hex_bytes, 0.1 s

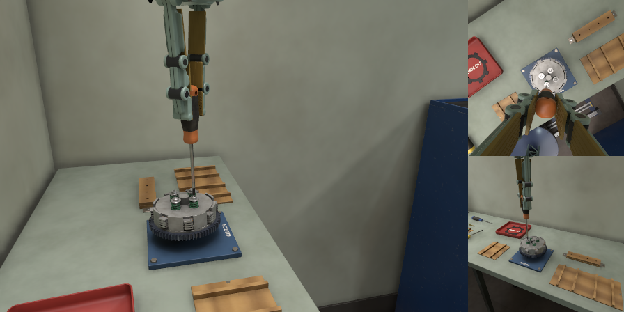R -77 118 632, 0 100 0, 43 0 90, 31. Base. Camera 395, 0 32 95, 100 0 0

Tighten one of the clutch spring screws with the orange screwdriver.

7FA8087F58057FE5E9E10800800800
